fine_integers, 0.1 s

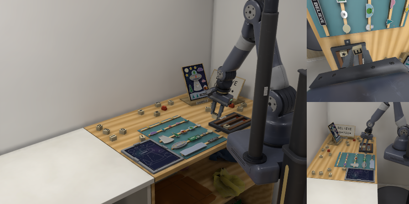R 385 131 85, 18 10 -98, 77 60 20, 28. Base. Camera -1140 778 844, 90 -20 -39, -22 -98 -1
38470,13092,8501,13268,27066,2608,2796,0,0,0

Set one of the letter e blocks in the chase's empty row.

39086,9893,7467,15617,25773,2922,1996,0,13,2
